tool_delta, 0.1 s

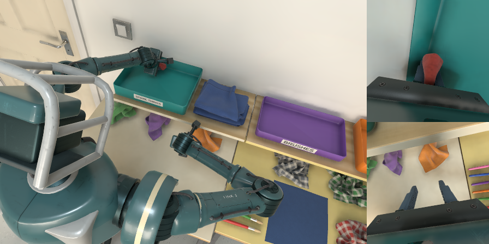R 80 917 568, 14 86 49, 96 0 -28, 55. L -59 822 945, 22 74 63, -23 67 -71, 14. Base. Camera 1167, 5 80 60, 100 -7 0

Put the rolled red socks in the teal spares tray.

L501495500500500500510 B500500500
